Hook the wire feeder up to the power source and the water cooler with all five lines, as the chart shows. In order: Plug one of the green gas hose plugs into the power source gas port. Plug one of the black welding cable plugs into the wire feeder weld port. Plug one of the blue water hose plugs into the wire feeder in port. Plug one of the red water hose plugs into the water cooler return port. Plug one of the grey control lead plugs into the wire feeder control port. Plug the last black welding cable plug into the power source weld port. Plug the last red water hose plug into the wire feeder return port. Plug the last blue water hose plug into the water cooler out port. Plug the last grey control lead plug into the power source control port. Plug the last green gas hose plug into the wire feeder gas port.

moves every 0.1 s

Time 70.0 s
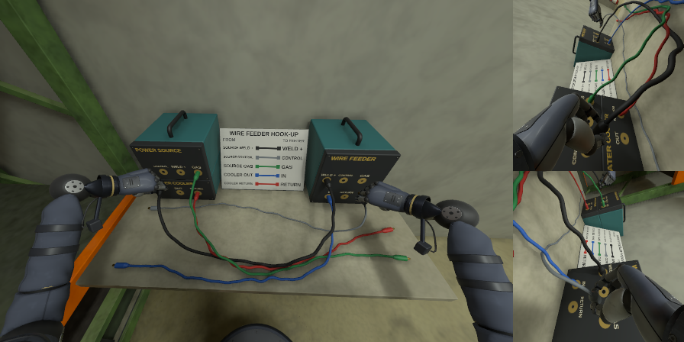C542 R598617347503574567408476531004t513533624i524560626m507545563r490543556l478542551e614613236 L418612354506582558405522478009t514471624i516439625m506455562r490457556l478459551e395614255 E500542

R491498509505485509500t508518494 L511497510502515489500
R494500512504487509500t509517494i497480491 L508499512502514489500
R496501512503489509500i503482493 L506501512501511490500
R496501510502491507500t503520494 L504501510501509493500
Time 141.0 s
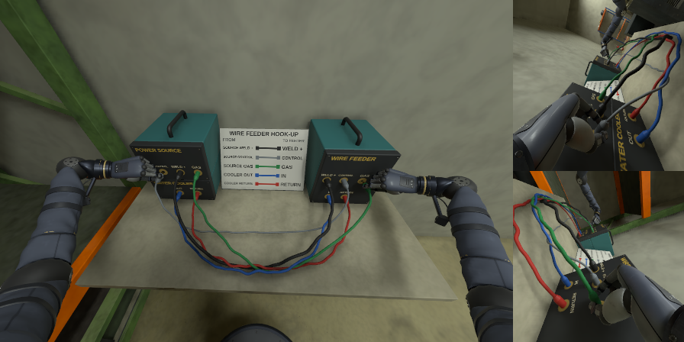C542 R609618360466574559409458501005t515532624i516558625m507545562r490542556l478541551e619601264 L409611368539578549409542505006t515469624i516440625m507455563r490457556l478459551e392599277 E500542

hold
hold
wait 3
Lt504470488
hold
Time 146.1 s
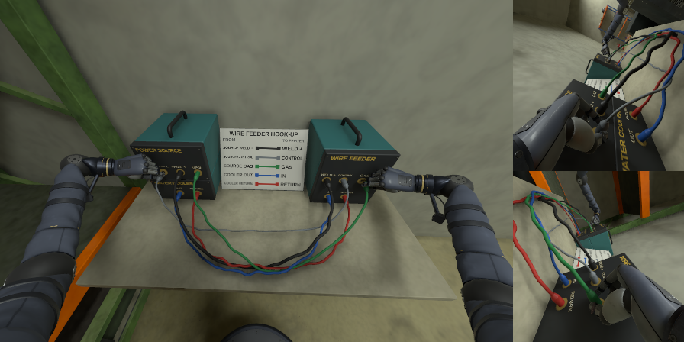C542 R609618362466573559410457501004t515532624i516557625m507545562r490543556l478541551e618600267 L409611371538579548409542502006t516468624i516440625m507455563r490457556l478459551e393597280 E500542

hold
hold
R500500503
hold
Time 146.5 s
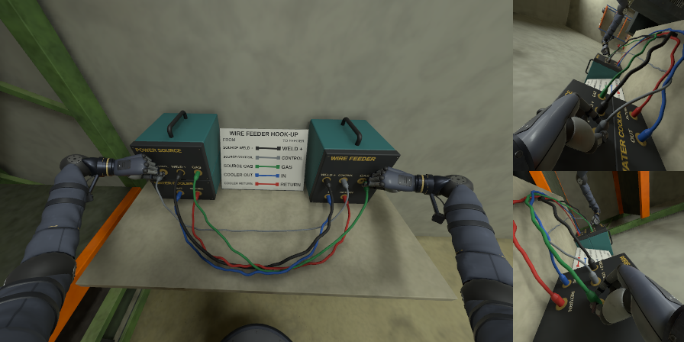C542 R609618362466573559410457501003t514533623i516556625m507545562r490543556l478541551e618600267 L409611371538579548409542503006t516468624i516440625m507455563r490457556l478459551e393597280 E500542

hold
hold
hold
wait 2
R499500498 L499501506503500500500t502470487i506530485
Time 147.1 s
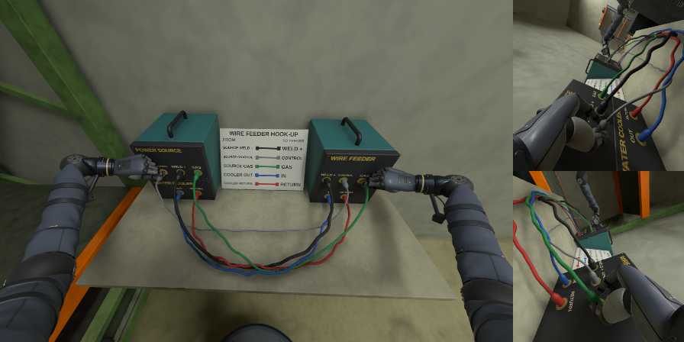C542 R609618362466573559410457501004t514532624i516557625m507545562r490543556l478541551e618600267 L409611371538579548409542502006t516468624i516440625m507455563r490457556l478459551e393597280 E500542

R499500493500499500500t502529487i505471485 L499502509507501500500
R501501491497497500500 L499502509508501500500
R504500490495495500500t506529487 L499501510508501501500
R504500492495494500500 L499502512506500501500
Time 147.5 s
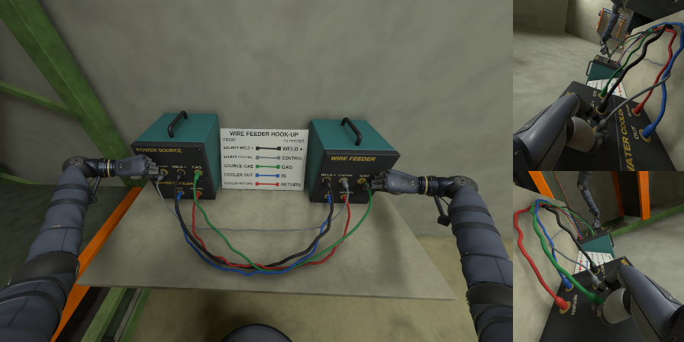C541 R610617358464575556410457499003t510533623i517557625m507545562r490543556l478541551e619600266 L409611373539574555409541509005t517468624i516440626m507455563r490457556l478459551e394598282 E500542

R504501494495494500500t509529487i505470484 L499502514505500500500
R503502495496495500500 L499502513
R502501497 L499502513t500471487i506532484
R501502501498499500500
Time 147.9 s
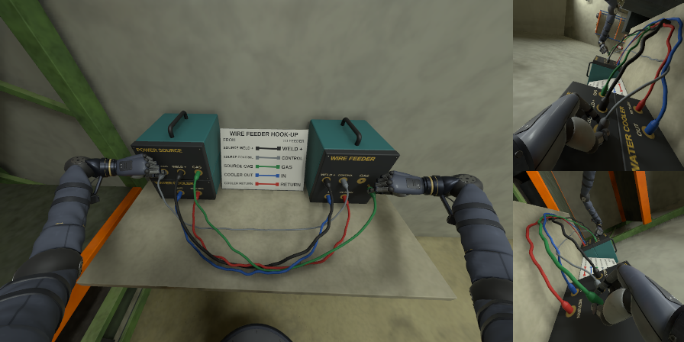C541 R611617355460577550410456495004t511532623i516557625m507545562r490543556l478541551e620598267 L409611376540572557409541512004t521467623i516439626m507455563r490457556l478459551e395597284 E500542

hold
hold
Rt509531487i506471485
hold
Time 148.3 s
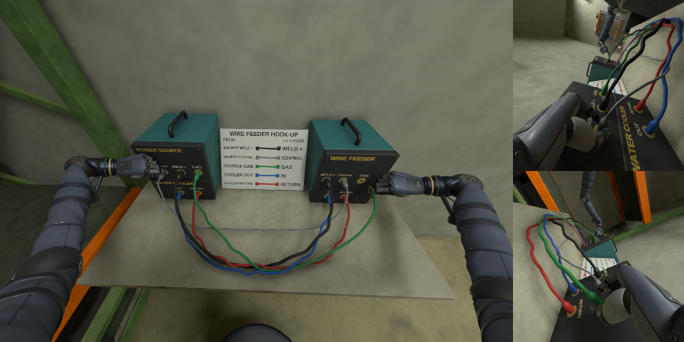C541 R611617355460577549410456495005t512532623i516557625m507545562r490543556l478541551e620597268 L409611376540572557409541512004t522466623i516439626m507455563r490457556l478459551e395597284 E500542

hold
R499502505
R499503506
R499504506 L500503511
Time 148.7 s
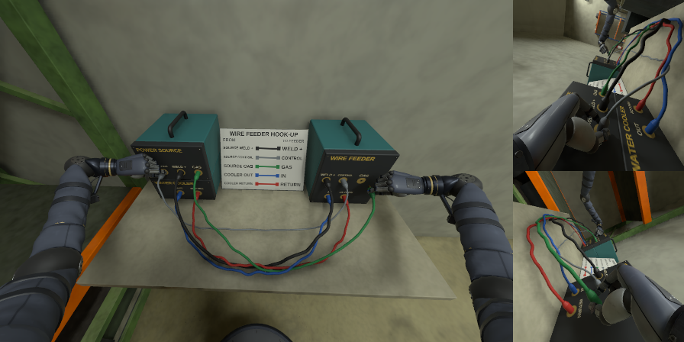C541 R611618355460578549410456495005t515531624i516557625m507545562r490543556l478541551e620597268 L409611376539572558409540512004t522466623i516439626m507455563r490457556l478459551e395597284 E500542

hold
R500502505
hold
hold
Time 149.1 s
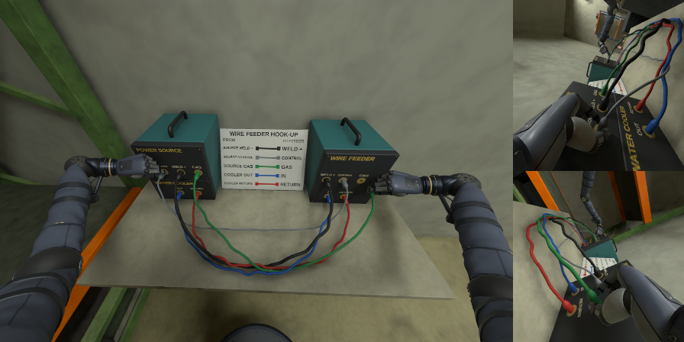C541 R611618356460578549410456495005t516531624i516557625m507545562r490543556l478541551e619597269 L409611376539572558409540512004t522466623i516439626m507455563r490457556l478459551e395597284 E500542

hold
hold
L500503506499496499500
L501502502498494499500
L501501500498495499500
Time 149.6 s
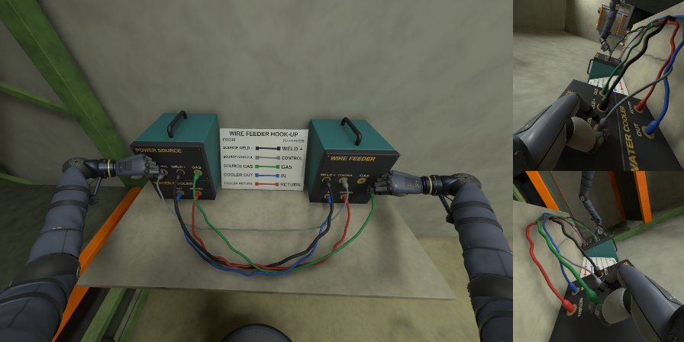C542 R611618356460578548410456495005t516531624i516557625m507545562r490543556l478541551e620597268 L409611374537572558409541507005t520467623i515439626m507455563r490457556l478459551e395599280 E500542

L501501498499496499500
Rt504532486 L501500498499498499500
L501500499
R499500500 L500500499t502471487
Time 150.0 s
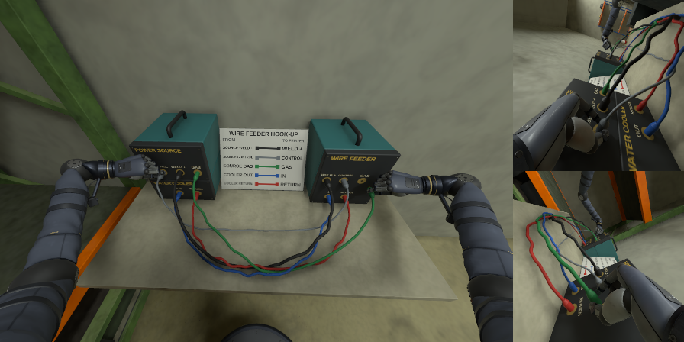C542 R611618355460578548410456495005t516531624i516557625m507545562r490543556l478541551e620597267 L409611373536573558409542504005t519467623i515439626m507455563r490457556l478459551e394600278 E500542

hold
R500499500500499500500
R499499502500498500500
R498499505500496500500 L500500499
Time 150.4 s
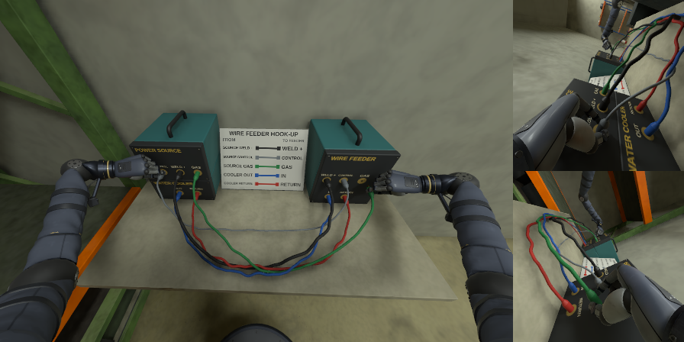C542 R610618356459578547410456494005t516531624i516557625m507545562r490543556l478541551e619596268 L409611373536573558409542504005t519467623i515439626m507455563r490457556l478459551e394600278 E500542

R497500508500494501500
R495500511500493501500 L500500499
R496500509500493500500
R497499506500495500500 Lt503470487i506531485
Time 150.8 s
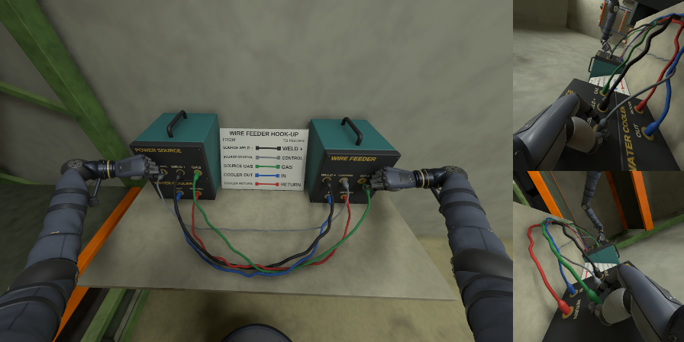C542 R609618360453577543412455485005t516531624i516557625m507545562r490543556l478541551e616592278 L409611373537573558409542504005t519467623i515439626m507455563r490457556l478459551e394600278 E500542

hold
hold
hold
hold
hold
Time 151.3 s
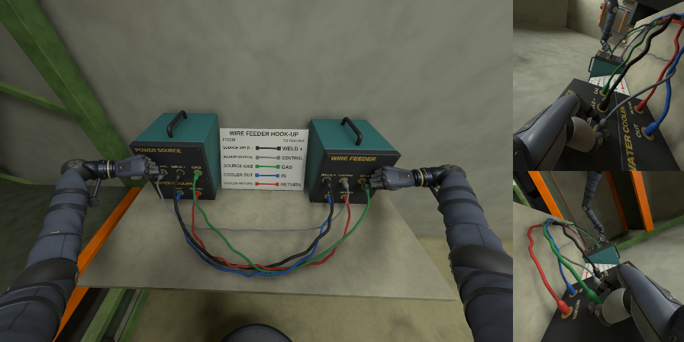C542 R608618360453577543412455484005t516531624i516557625m507545562r490543556l478541551e615591280 L409611373536573558409542504005t519467623i516439626m507455563r490457556l478459551e394600278 E500542

R500498498
R500497497
R500498497 Lt504470487
R500499498
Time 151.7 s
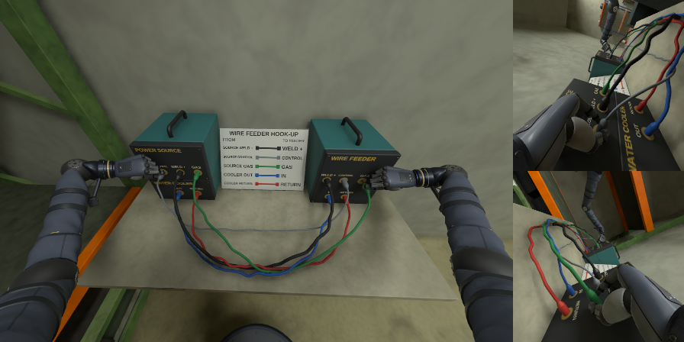C542 R608618360453577543412455484005t516531624i516557625m507545562r490543556l478541551e616591279 L409611373536573558409542504005t519467624i516439626m507455563r490457556l478459551e394600278 E500542

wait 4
Lt504474489i506528487
Rt503532486i506471485 Lt502487496i502513496
Lt500501500i500499500
Lt500502500i500498500
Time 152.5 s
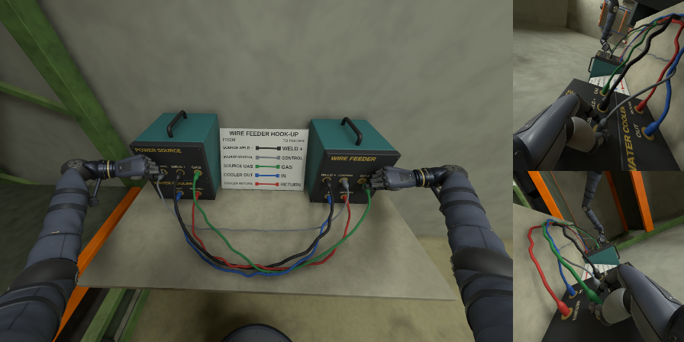C542 R608618360453577543412455484005t515531624i516557625m507545562r490543556l478541551e616591279 L409611373537573558409542504006t519468624i515438626m507455563r490457556l478459551e394600278 E500542

L500500499t500503500i500498500
Lt500503500i500497500
Lt499509500i500491499m500500502r500502502l500501502
Lt497512500i500487499m500501507r500501504l501502505
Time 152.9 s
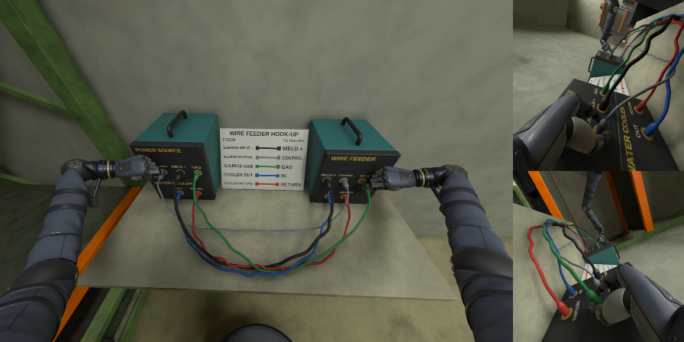C542 R608618360453577543412455484005t515531624i516557625m507545562r490543556l478541551e616591279 L409611373536573558409542504013t519473624i515433626m507455563r490458557l478459551e394600278 E500542

Lm499500507l500501504
Lt497506500m499500506r500501506
Lm499500505l500500502
Lm500501504r500501505
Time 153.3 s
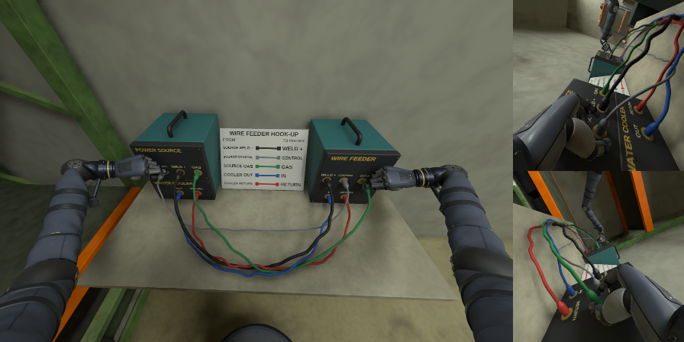C542 R608618360453577543412455484005t515531624i516557625m507545562r490543556l478541551e616591279 L409611373536573558409542504028t516483624i515423625m506456571r490460563l478460556e394600278 E500542

Lr500500502
L499498498r500500502l500500502
L498496496m500500501
R500500500 L496494491
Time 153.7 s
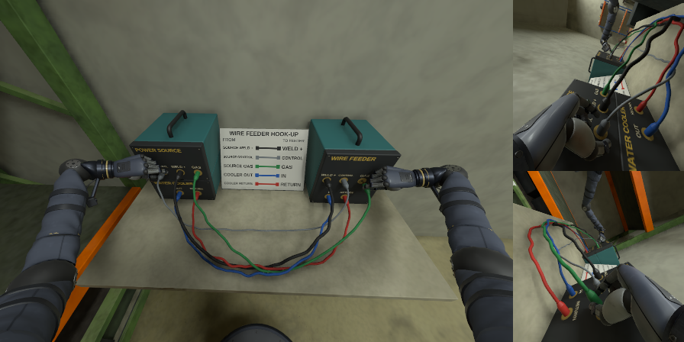C542 R608618360453577543412455484005t515531624i516557625m507545562r490543556l478541551e616591279 L409611372536573558409542504029t515483624i515423625m506457574r490460566l478460558e394600277 E500542

R500500501 L493491485l501500501
L489488477
R499500501 L486487469
L482488462l500501501
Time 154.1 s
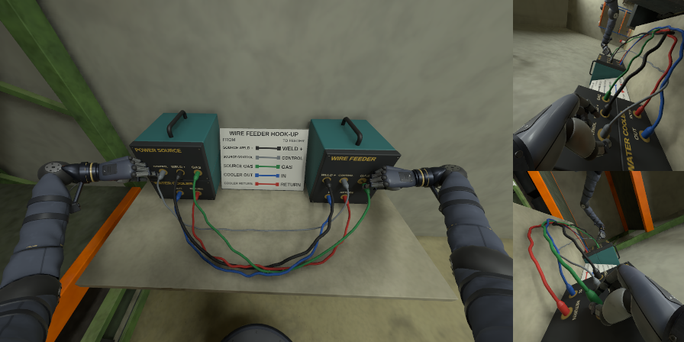C542 R608618360453577543412455484005t515531624i516557625m507545562r490543556l478541551e616591279 L404606362536573558409542504029t515483624i515423625m506457574r490460566l479460559e389601268 E500542

R500500501 L479490458
R500501501 L480492459
R500501501 L482493463
L486495472
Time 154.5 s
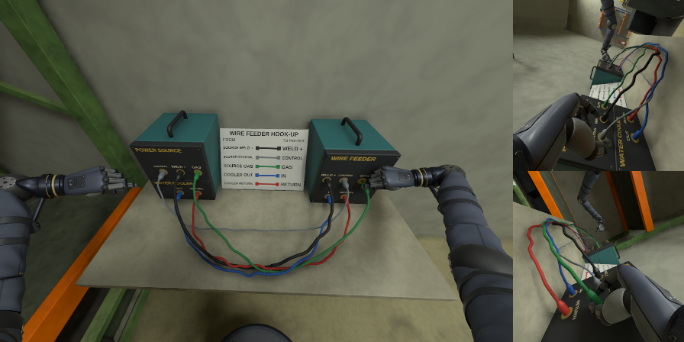C542 R608618361453577543412455484005t515531624i516557625m507545562r490543556l478541551e616591280 L396602345536573559409542504029t515483624i515423625m506457574r490460566l478461560e384602254 E500542

R500500501499500499500 L491497482e494498484
L496499491
R500500500500500500500
L499500500
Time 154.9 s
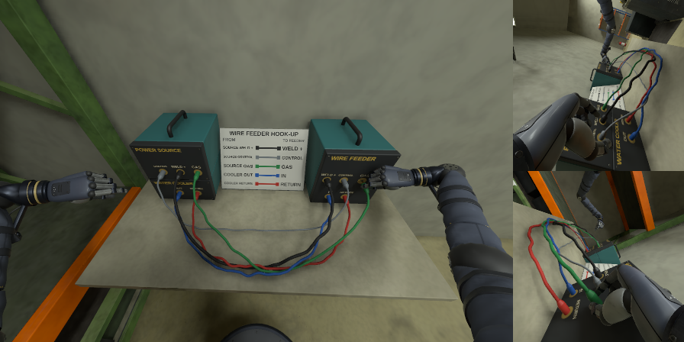C542 R608618361454578543412456485005t515531624i516557625m507545562r490543556l478541551e615591280 L393601340536573558409542504029t515483624i515423625m506457574r490460566l478461560e382602250 E500542

hold
hold
hold
hold
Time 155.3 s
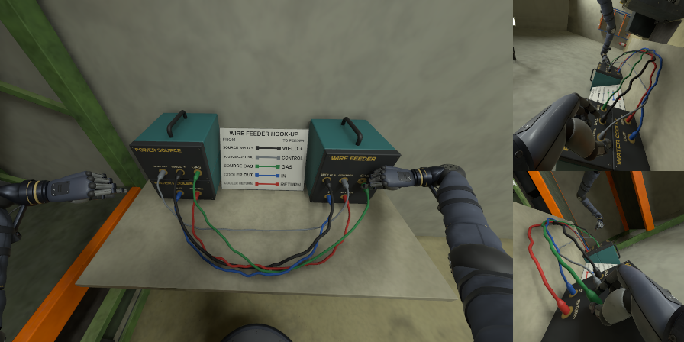C542 R608618361453578543412456485005t515531624i516557625m507545562r490543556l478541551e615591280 L393601340536573558409542504029t515483624i515423625m506457574r490460566l478461560e382602250 E500542

hold
hold
hold
hold
hold
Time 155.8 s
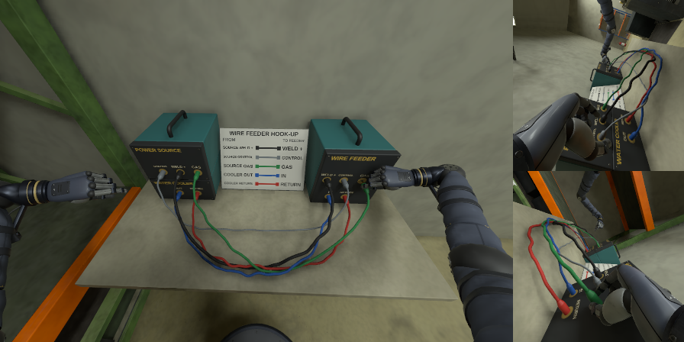C542 R608618361453578543412456485005t515531624i516557625m507545562r490543556l478541551e615591280 L393601340536573558409542504029t515483624i515423625m506457574r490460566l478461560e382602250 E500542

hold
hold
hold
hold
hold
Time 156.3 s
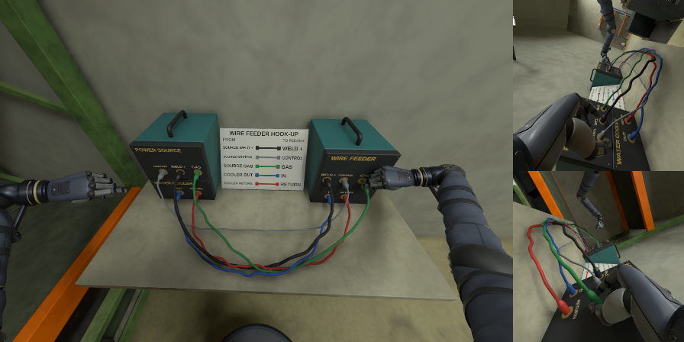C542 R608618361453578543412456485005t515531624i516557625m507545562r490543556l478541551e615591280 L393601340536573558409542504029t515483624i515423625m506457574r490460566l478461560e382602250 E500542

hold
hold
hold
hold
Rt506532486
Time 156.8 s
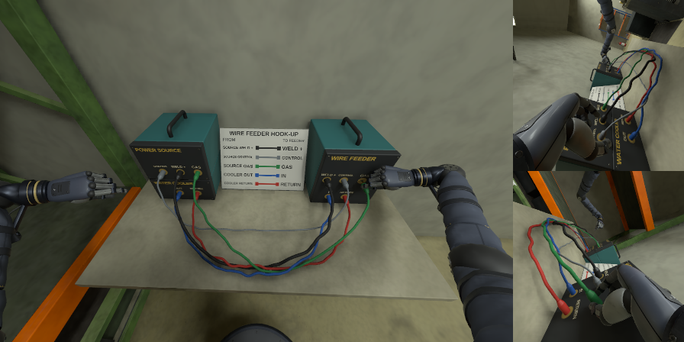C542 R608618361453578543412456485005t515531624i516557625m507545562r490543556l478541551e615591280 L393601340536573558409542504029t515483624i515423625m506457574r490460566l478461560e382602250 E500542

hold
hold
hold
hold
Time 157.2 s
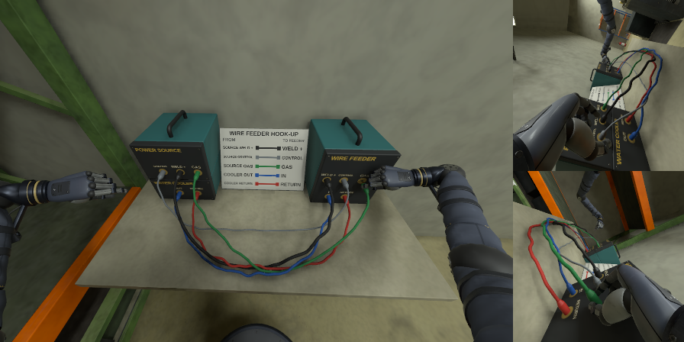C542 R608618361453578543412456485005t516531624i516557625m507545562r490543556l478541551e615591280 L393601340536573558409542504029t515483624i515423625m506457574r490460566l478461560e382602250 E500542

hold
hold
hold
hold
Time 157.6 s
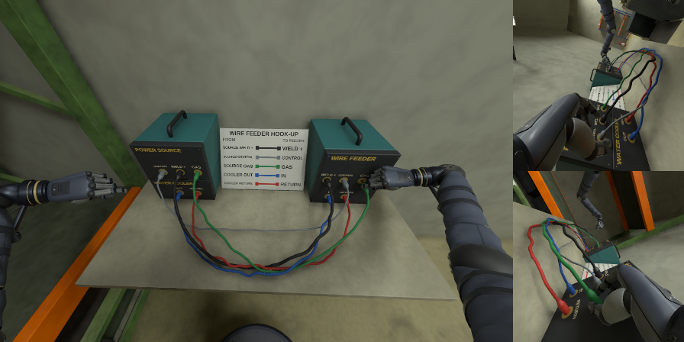C542 R608618361453578543412456485005t516531624i516557625m507545562r490543556l478541551e615591280 L393601340536573558409542504029t515483624i515423625m506457574r490460566l478461560e382602250 E500542

hold
hold
Rt503532486
hold
hold
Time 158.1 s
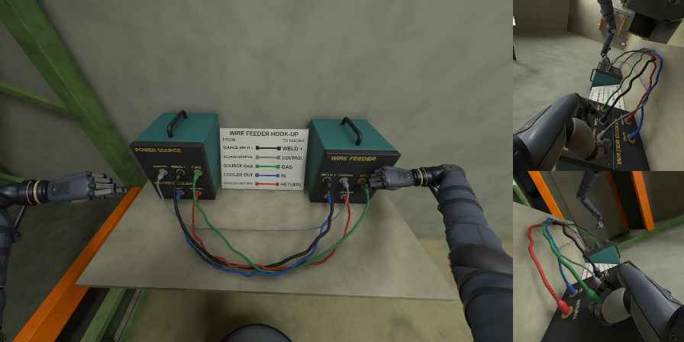C542 R608618361453578543412456485005t516531624i516557625m507545562r490543556l478541551e615591280 L393601340536573558409542504029t515483624i515423625m506457574r490460566l478461560e382602250 E500542

hold
hold
hold
hold
hold
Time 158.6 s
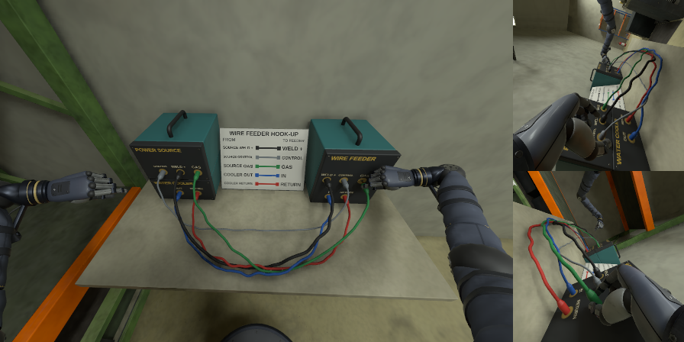C542 R608618361453578543412456485005t516531624i516557625m507545562r490543556l478541551e615591280 L393601340536573558409542504029t515483624i515423625m506457574r490460566l478461560e382602250 E500542

hold
hold
hold
hold
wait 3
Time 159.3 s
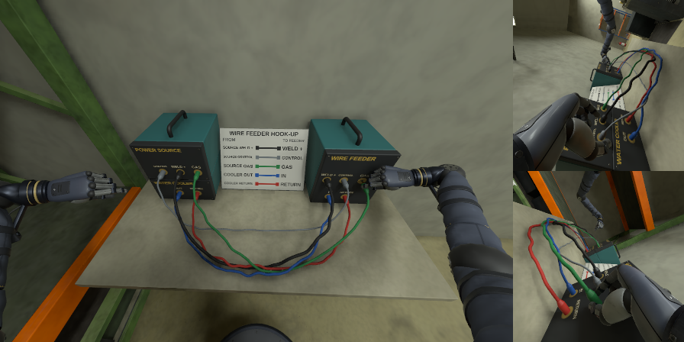C542 R608618361453578543412456485005t516531624i516557625m507545562r490543556l478541551e615591280 L393601340536573558409542504029t515483624i515423625m506457574r490460566l478461560e382602250 E500542

hold
hold
hold
hold
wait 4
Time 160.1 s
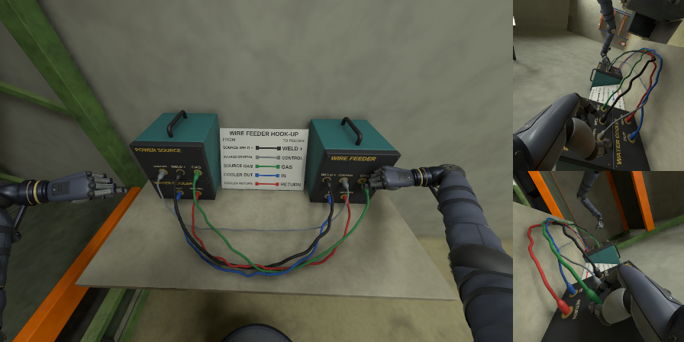C542 R608618361453578543412456485005t516531624i516557625m507545562r490543556l478541551e615591280 L393601340536573558409542504029t515483624i515423625m506457574r490460566l478461560e382602250 E500542

Rt502532486
hold
hold
hold
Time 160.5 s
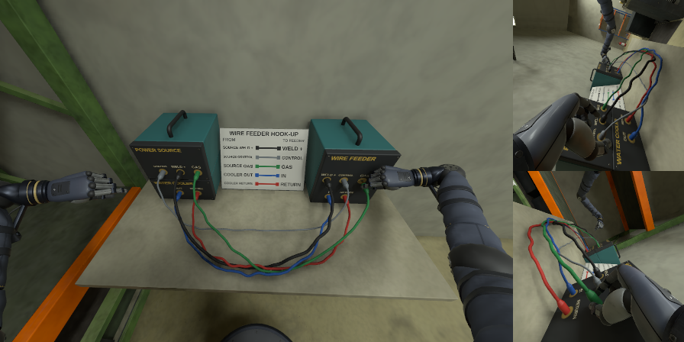C542 R608618361453578543412456485005t515531624i516557625m507545562r490543556l478541551e615591280 L393601340536573558409542504029t515483624i515423625m506457574r490460566l478461560e382602250 E500542

hold
hold
hold
hold
hold
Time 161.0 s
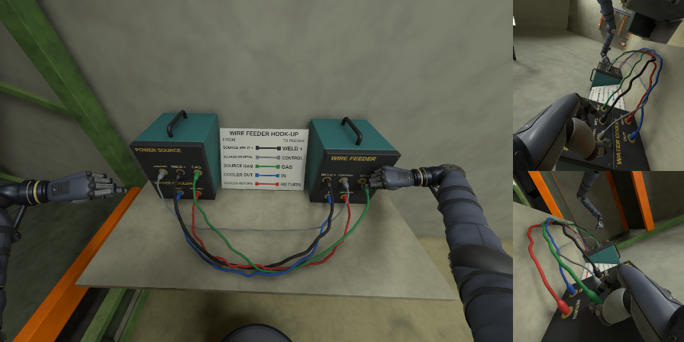C542 R608618361453578543412456485005t514531624i516558625m507545562r490543556l478541551e615591280 L393601340536573558409542504029t515483624i515423625m506457574r490460566l478461560e382602250 E500542

hold
hold
hold
hold
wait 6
